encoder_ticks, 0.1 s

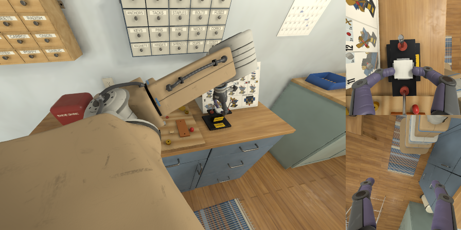R joints 134 27 -94 120 -83 41 95, 295 -182 255, 0 0 -100, 0 100 0, 126, tips 0 -74 146, 0 74 147. L joints 109 -4 117 75 68 8 -83, 513 423 93, 27 -6 -96, -21 -98 0, 33, tips 0 25 130, 0 -25 131. Torso joints 539. Base. Head 65 42. Camera 55 76 520, 31 67 -67, 91 -42 0
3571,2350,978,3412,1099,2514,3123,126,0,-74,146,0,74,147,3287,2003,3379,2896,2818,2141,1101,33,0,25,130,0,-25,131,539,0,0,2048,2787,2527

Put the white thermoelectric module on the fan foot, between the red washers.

3571,2350,978,3412,1099,2514,3123,126,0,-74,146,0,74,147,3286,2004,3380,2895,2818,2141,1101,35,0,27,130,0,-27,131,539,0,0,2048,2787,2527
